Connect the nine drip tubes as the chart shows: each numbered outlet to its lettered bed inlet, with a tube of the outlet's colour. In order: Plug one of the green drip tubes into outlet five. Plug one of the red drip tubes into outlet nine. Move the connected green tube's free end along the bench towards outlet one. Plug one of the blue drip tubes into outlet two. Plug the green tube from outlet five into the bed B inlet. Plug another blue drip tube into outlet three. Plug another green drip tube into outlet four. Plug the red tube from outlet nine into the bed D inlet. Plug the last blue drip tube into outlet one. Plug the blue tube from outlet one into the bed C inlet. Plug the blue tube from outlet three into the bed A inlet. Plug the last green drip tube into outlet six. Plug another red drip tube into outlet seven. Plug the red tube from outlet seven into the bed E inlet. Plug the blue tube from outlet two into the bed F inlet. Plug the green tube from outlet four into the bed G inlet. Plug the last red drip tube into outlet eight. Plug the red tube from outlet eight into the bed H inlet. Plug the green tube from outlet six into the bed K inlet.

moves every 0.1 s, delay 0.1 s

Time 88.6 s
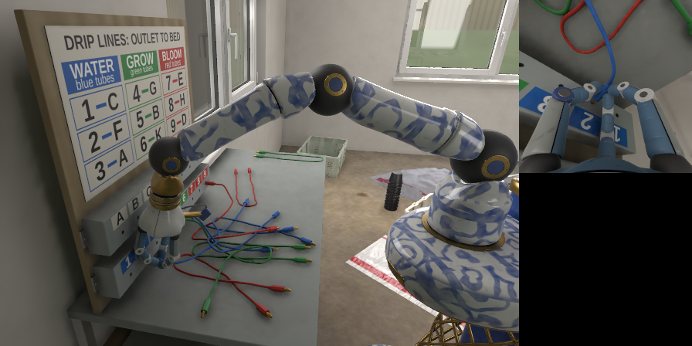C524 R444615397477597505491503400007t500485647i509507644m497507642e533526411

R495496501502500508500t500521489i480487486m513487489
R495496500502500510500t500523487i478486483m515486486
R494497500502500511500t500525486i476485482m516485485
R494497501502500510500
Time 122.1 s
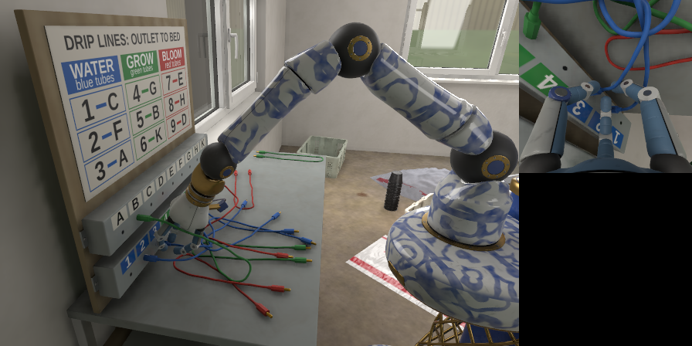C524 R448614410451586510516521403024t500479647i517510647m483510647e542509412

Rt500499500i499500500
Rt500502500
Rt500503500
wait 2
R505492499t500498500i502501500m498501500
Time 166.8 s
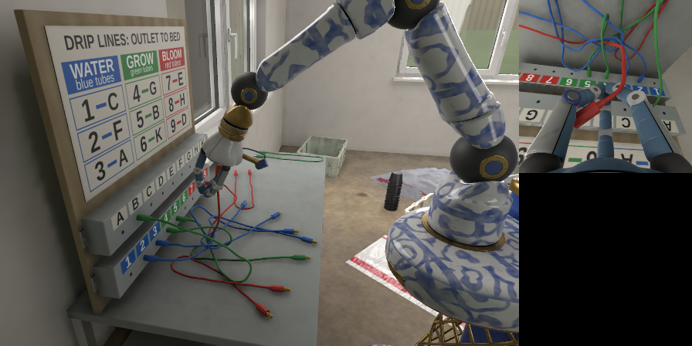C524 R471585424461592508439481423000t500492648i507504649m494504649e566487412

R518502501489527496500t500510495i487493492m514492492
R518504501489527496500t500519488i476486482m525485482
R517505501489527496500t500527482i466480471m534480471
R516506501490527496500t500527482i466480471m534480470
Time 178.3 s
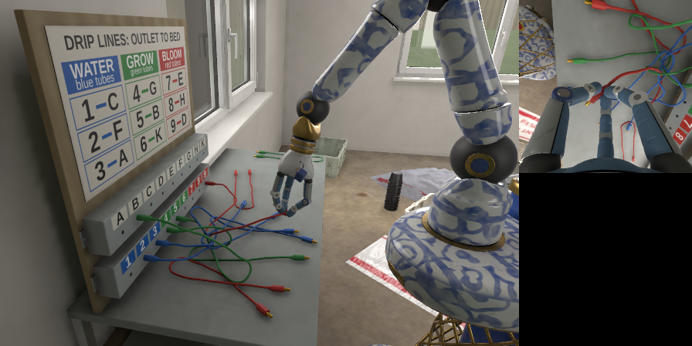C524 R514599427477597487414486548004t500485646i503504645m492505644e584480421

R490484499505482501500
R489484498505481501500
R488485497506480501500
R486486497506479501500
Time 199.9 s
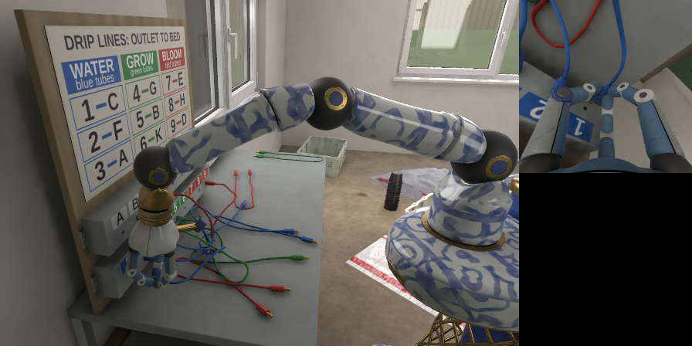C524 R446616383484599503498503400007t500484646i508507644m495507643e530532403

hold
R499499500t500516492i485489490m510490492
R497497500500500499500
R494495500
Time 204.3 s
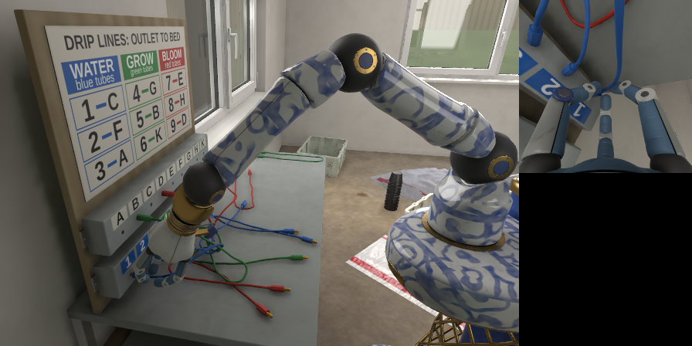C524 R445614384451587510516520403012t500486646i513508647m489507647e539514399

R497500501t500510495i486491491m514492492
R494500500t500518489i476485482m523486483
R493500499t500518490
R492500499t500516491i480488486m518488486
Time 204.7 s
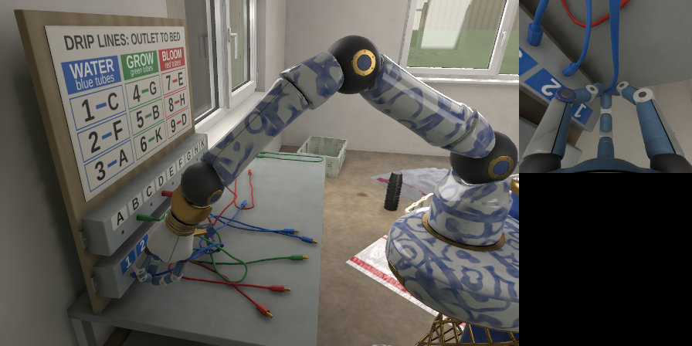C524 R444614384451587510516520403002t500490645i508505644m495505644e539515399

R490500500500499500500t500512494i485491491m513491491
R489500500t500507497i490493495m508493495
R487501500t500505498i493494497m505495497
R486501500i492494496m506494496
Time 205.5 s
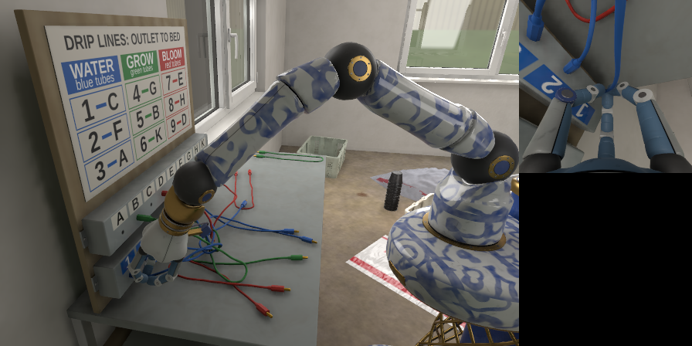C524 R442614384452587511516521403003t500490645i509507645m496506644e537517400

Ri485490491m510490492
R495500498t500510495i484490490m511490492
R500501497
R501501497t500506497i489493494m506493495
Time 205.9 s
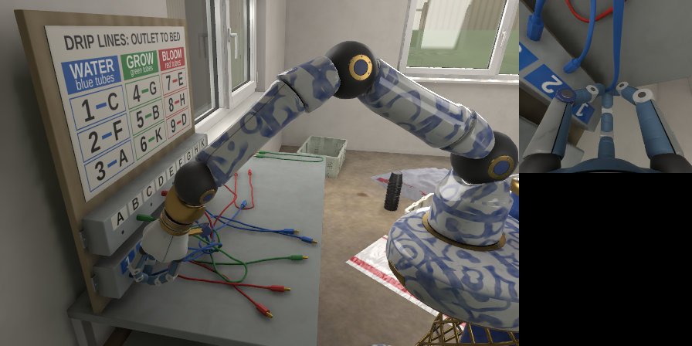C524 R443614384451587510516521403002t500490645i509506645m497505644e538516399

Rt500498500i500499499m495499500
Rt500492501i507504501m487504503
Rt500491501i508504501m486505503
Rt500492502i507503501
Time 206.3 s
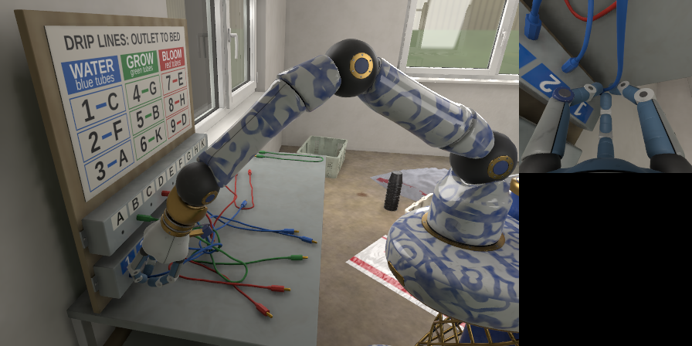C524 R443614383451587510517521404015t500484645i514508646m487507646e538516399

Rt500494501i504502500m496502501
Rt500497501i501501500
Rt500501500
Ri499500500
hold
Rt500501500
hold
R501498500t500498500i503501500m497501500
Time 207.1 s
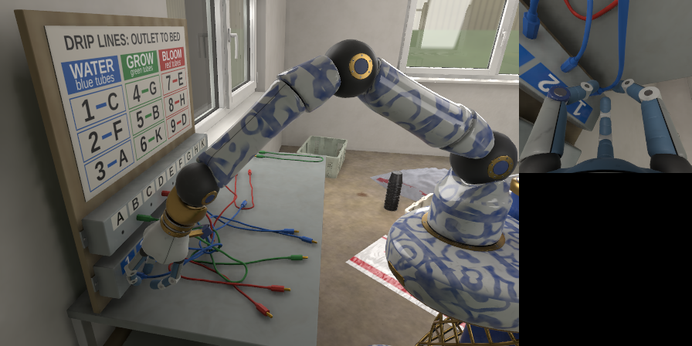C524 R443614383451587510517520404023t500480647i516510646m483510647e538516399

R505492499t500495500i505502500m496503500
R510485498499501500500
R518478496498503499500
R526472496496507498500
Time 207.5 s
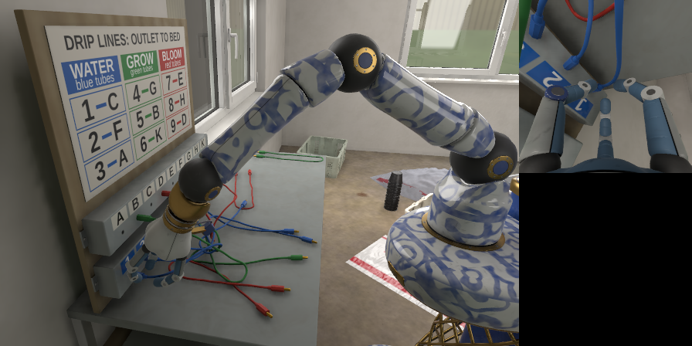C524 R446610382451587509516519403031t500476647i520512646m480512647e542510399

R530466498493512498500m499500500
R529463503491516497500
R522460513490519495500
R515459522489522495500
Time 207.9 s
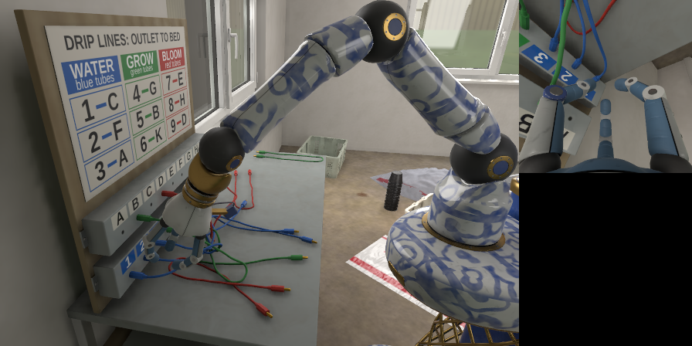C524 R458595382455589509498509400033t500475647i521512647m479512647e552497402

R510466528489523495500
R508477532489522495500
R508488539489524494500
R510496547488528494500
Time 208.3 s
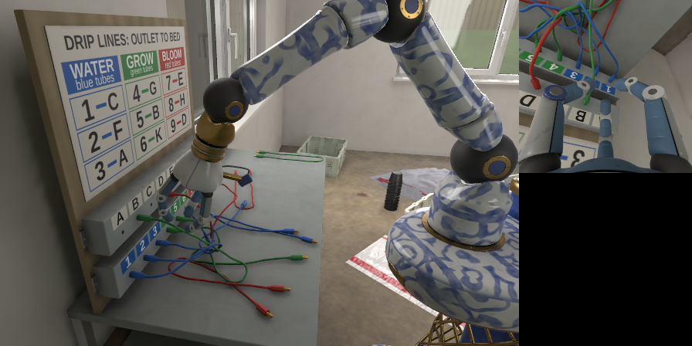C524 R463583395464593507465494406033t500475647i521512647m479512647e558493410

R512502553488532493500
R513505557488535492500
R513508557490536492500
R513512557491536492500
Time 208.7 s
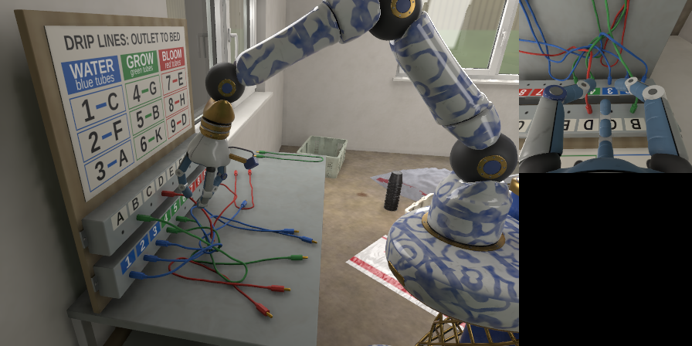C524 R468584418477597504425485436033t500475647i521512647m479512647e558493418

R513515557492536492500
R514517559493535492500
R514518559495533492500
R514518558497530492500
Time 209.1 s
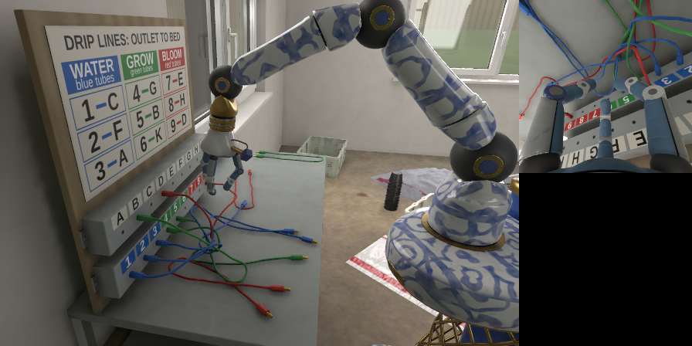C524 R475591443490599501402490485033t500475647i521512647m479512647e554500427

R513518555498525493500
R512516552499520495500
R513516550500512497500
R512516548500505499500
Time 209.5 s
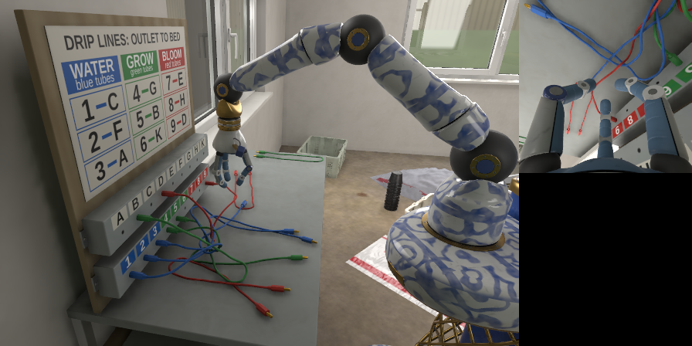C524 R481598466499600500402499520033t500475647i521512647m479512647e551508436

R511515542
R509514535
R505514522
R502514511
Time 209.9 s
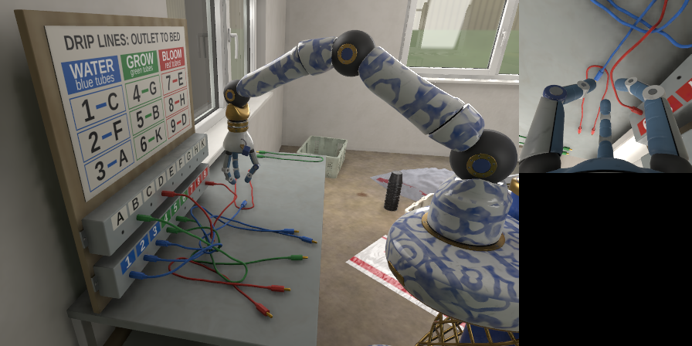C524 R485605483500600499403500522033t500475647i521512647m479512647e550514444

R501508503
hold
hold
R500500500
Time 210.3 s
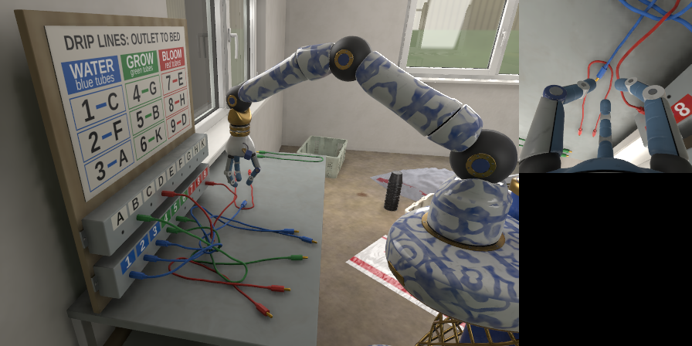C524 R486607484500600500402500522033t500475647i521512647m479512647e550515445

R500501501t500502500i498499500m502499500
R502502508t500506498i493496497m507496497
R504504515t500502500i498499500m501499500
R504509516
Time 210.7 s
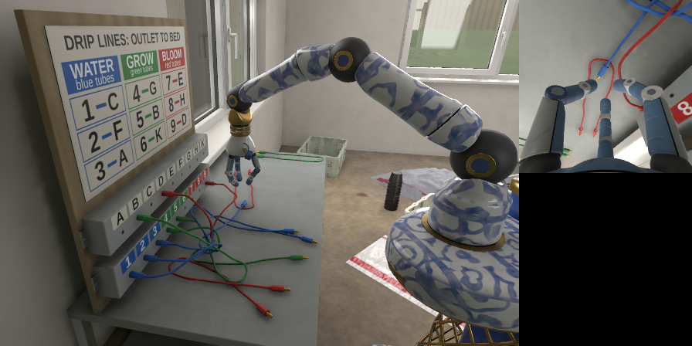C524 R486609488500600500402500522024t500479646i517510645m483510645e550517447

R503514512500499500500
R502520506
R501524501500499500500
R500527497500498500500
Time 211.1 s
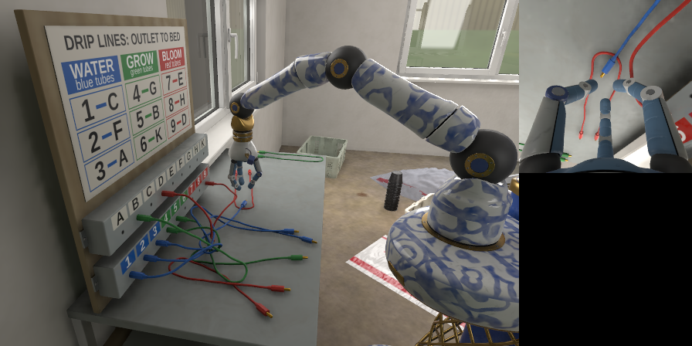C524 R487617491500600500402500521028t500478647i519511646m480511647e549522449

R498526496e498511504
R498521496
R499516495
R498509493i501501500
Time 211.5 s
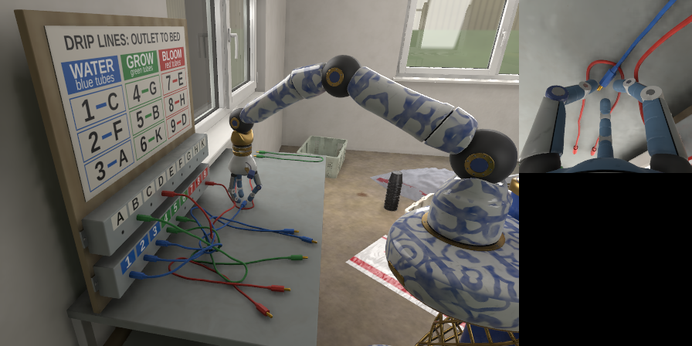C524 R487626489500600500402500520028t500478647i519511646m480511647e548526451

R497502490
R498500489
R498500489i502500501
R497500489
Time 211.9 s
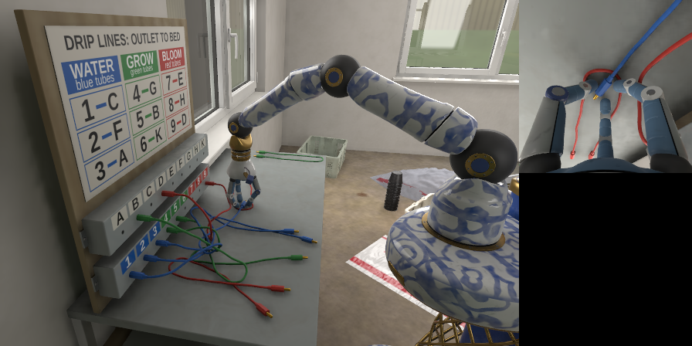C524 R486627485500600500402500520028t500478647i518511646m480511647e547525449

R496500489500499500500
R497499489i502500501
R498500490
R500500498i502501500
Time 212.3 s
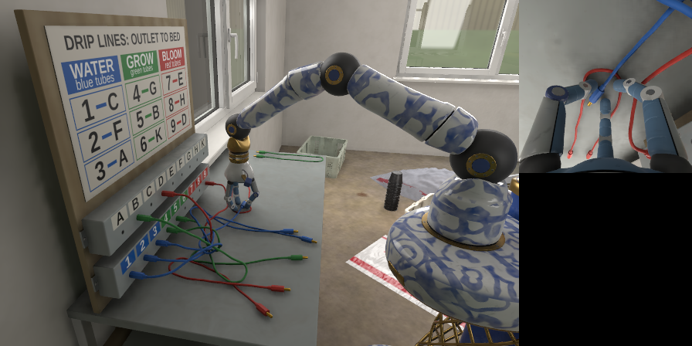C524 R484627480500600500402500519028t500478647i519511647m480511647e546524446

R501500506
R503500511i502501500
R503500511
R502499507
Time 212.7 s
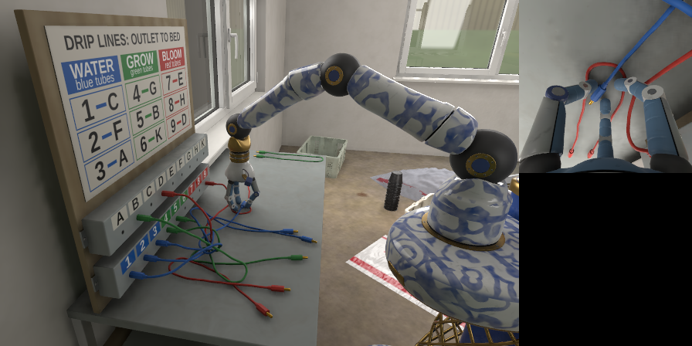C524 R485627484500600500402500519030t500478647i521511647m480511647e547525448

Ri499500500
hold
Ri498500500
hold
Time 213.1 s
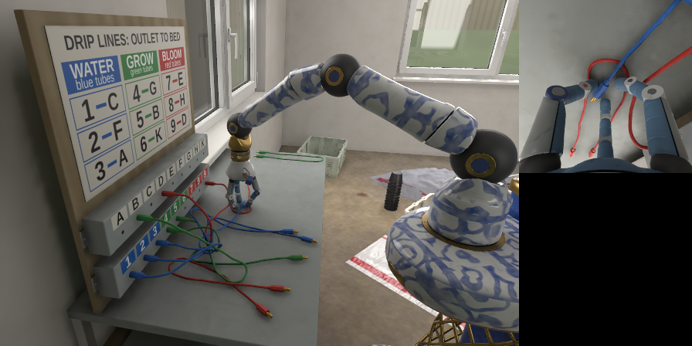C524 R485627484500600500402500519030t500478647i521511647m480511647e547525448

R500501500i498501500
R500502499500499500500i498501500
R500504497500497500500
R500504497t500505500i494498500m504498500
Ri495497500
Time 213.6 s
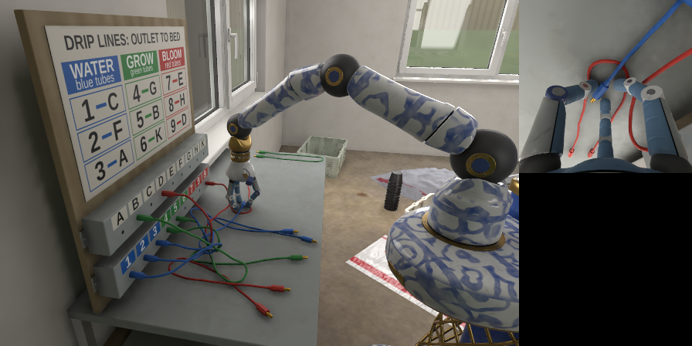C524 R485627484500600500401500516028t500479646i519511647m480511646e547525448

Rt500505500
R501503500t500505500i495497500m504498500
Rt500505500i495497500m504498500
Rt500500499i495497500m500499500
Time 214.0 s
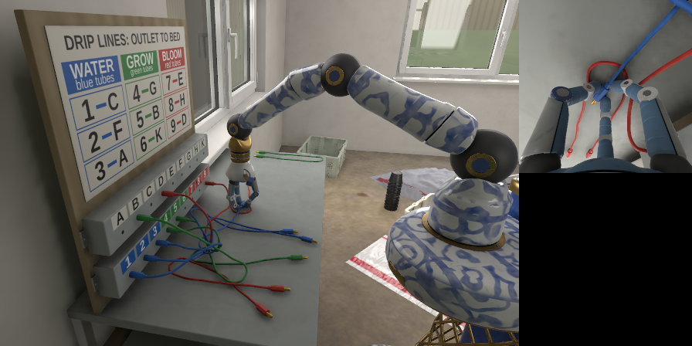C524 R485627483500600500401500516019t500484647i515509647m484509647e547525448

Rt500505498i494496497m506496497
Rt500514493i484491490m516490491
Rt500522489i476486483m525486484
Rt500523487i476485481m523485483
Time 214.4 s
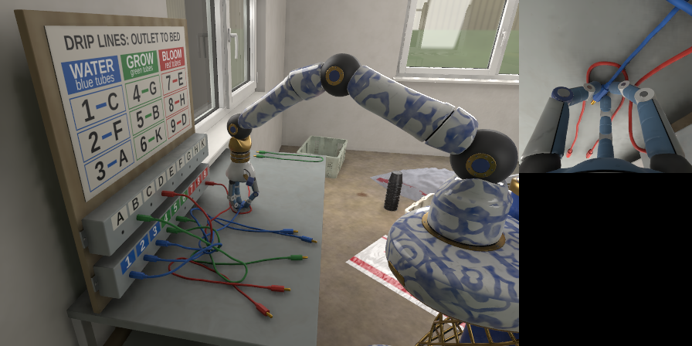C524 R486627483500600500401500516010t500485646i509508645m491508644e547525448

Ri479485483m518486486
hold
R500500500t500522488
R500496500
R500492500t500520490i482487487m513488490
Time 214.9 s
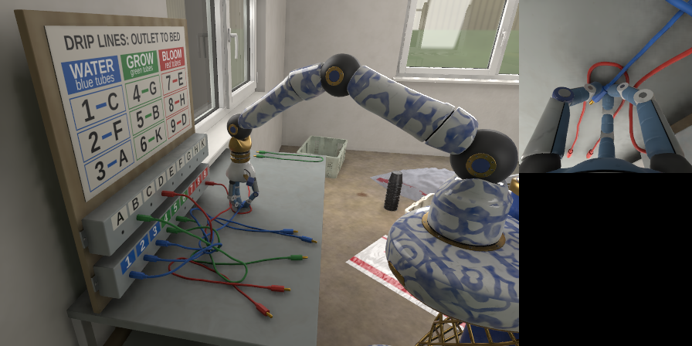C524 R486627483500600500401500516007t500485646i508507645m496507642e547524448

R500488500t500516492i486489490m508490493
R500487500
R500489501
R500494500m509490493
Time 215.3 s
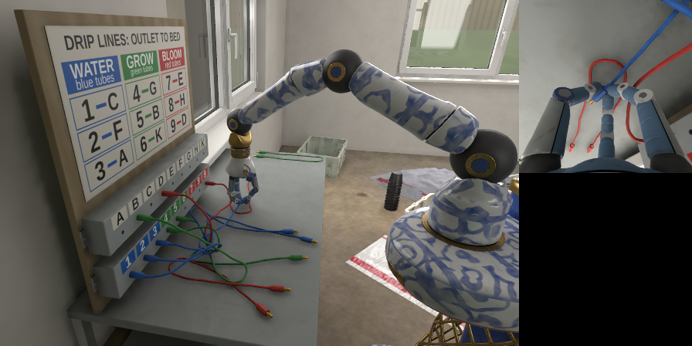C524 R486623483500600500401500516007t500485647i508507645m495507643e548522447

hold
hold
hold
R501494500
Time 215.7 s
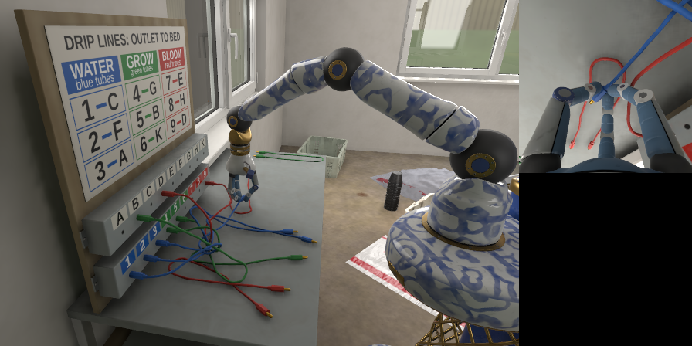C524 R486622483500600500401500516007t500485647i508508645m495507643e548521447

R502488499
R504485497
R507486496500499500500
R509485495500497500500
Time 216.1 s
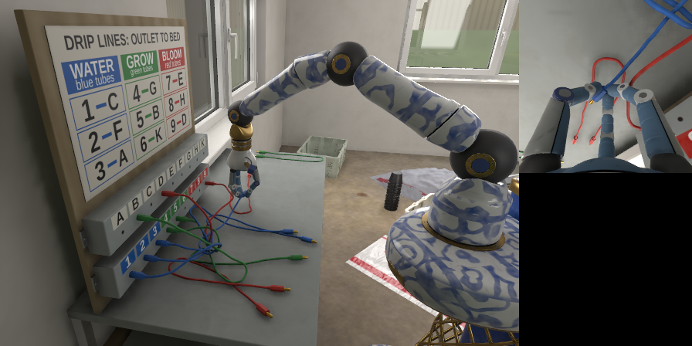C524 R487616482500600500401500515007t500485647i508508645m495507643e550516446

R510484494500495501500
R510483492500493501500
R510483489500491500500
R508483486500490500500
